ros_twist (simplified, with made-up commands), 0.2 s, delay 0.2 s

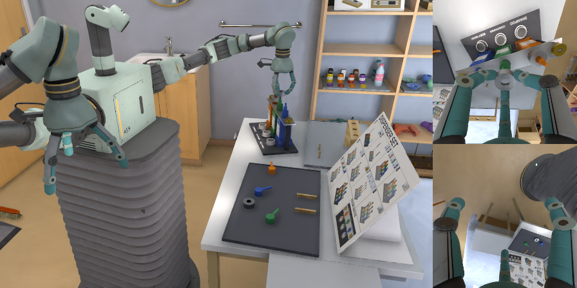R 278 -418 1175, 0 0 -100, 0 100 0, 142, tips 0 -82 147, 71 41 147, -71 41 147. L 464 556 1024, 1 1 -100, -65 76 0, 34, tips 0 25 146, 21 -12 146, -22 -12 146. Base. Camera 764 -868 1537, -35 81 -47, 93 38 -2

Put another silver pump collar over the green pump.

right_twist: {linear: {x: 0.000, y: 0.000, z: 0.000}, angular: {x: 0.00, y: 0.00, z: 0.00}}
right_gripper: {position: 0.142}
right_thumb: {thumb_x: 0.000, thumb_y: 0.000, thumb_z: 0.000}
right_index: {index_x: 0.000, index_y: 0.000, index_z: 0.000}
right_middle: {middle_x: 0.000, middle_y: 0.000, middle_z: 0.000}
left_twist: {linear: {x: 0.006, y: 0.002, z: -0.026}, angular: {x: 0.00, y: 0.00, z: 0.00}}
left_gripper: {position: 0.018}
left_thumb: {thumb_x: 0.000, thumb_y: 0.000, thumb_z: 0.000}
left_index: {index_x: 0.000, index_y: 0.000, index_z: 0.000}
left_middle: {middle_x: 0.000, middle_y: 0.000, middle_z: 0.000}
cmd_vel: {linear: {x: 0.000, y: 0.000}, angular: {z: 0.00}}
